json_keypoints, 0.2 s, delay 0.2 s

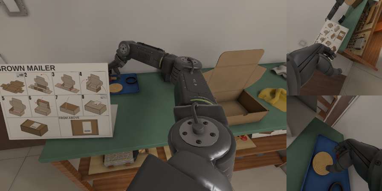R 567 -494 82, 0 0 -100, 95 31 0, 47, tips 12 10 105, 18 69 105, 3 69 105, -11 69 102, -23 71 91. L 435 241 171, 25 -23 -94, -15 95 -27, 40, tips 12 -13 104, 17 -66 105, 3 -66 106, -11 -66 102, -23 -68 92. Base. Head -57 41. Camera 98 -71 494, 40 -63 -66, -84 -54 0
{"right": {"points": [567.6, -494.2, 202.0, 535.8, -504.8, 82.1, 599.0, -483.9, 82.0], "thumb": [12.2, 9.7, 104.5], "index": [17.6, 69.0, 105.2], "middle": [3.0, 68.8, 105.0], "ring": [-10.7, 69.5, 102.2], "little": [-22.8, 70.9, 91.4]}, "left": {"points": [405.1, 269.0, 283.6, 430.0, 269.7, 162.5, 439.3, 213.0, 178.8], "thumb": [12.4, -13.4, 104.2], "index": [17.5, -65.6, 105.3], "middle": [3.4, -65.8, 105.5], "ring": [-10.8, -65.6, 101.9], "little": [-23.3, -67.7, 91.7]}, "base": [0.0, 0.0, 0.000], "head": [-1.000, 0.723]}

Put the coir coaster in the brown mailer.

{"right": {"points": [567.3, -494.1, 202.2, 519.4, -510.0, 82.3, 614.9, -478.5, 82.1], "thumb": [12.2, -17.5, 100.5], "index": [17.6, 99.7, 97.2], "middle": [3.0, 93.0, 101.0], "ring": [-10.7, 86.5, 100.2], "little": [-23.8, 80.9, 88.4]}, "left": {"points": [405.1, 268.9, 283.5, 430.1, 269.7, 162.4, 439.3, 212.8, 178.7], "thumb": [12.4, -14.1, 104.1], "index": [17.5, -65.4, 105.3], "ring": [-10.8, -66.0, 101.8], "little": [-23.2, -67.2, 91.6]}, "base": [0.1, 0.0, 0.000]}
